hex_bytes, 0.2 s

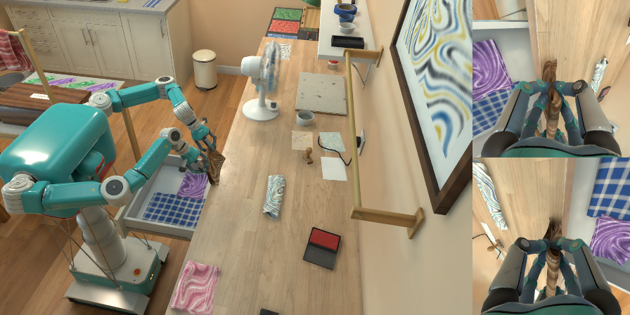R -142 1018 1004, 56 83 -3, -46 34 82, 5, tips 0 -10 121, 8 0 120, 0 8 120, -11 0 121. L -115 1018 1133, 53 83 -20, 75 -35 56, 8, tips 0 11 122, 9 0 121, 0 -10 121, -10 0 122. Base. Camera 2011, 0 69 73, 100 1 0

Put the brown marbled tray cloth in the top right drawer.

7FB7F27707C6826811FFF8008008008008008008008008008008008007D37ED76C83283B7FBFFE800800800800800800800800800800800800800800800
